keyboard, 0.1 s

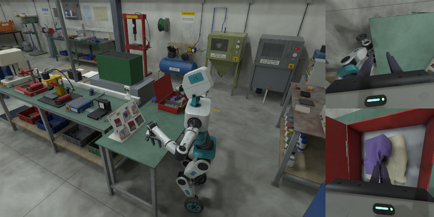R 191 1158 2281, -23 90 36, 75 40 -53, 5. L -51 1069 1234, 13 95 27, -90 0 43, 50. Base. Camera 1219, 0 50 87, 100 0 0

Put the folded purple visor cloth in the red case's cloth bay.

R> d7 f5 s5 z25
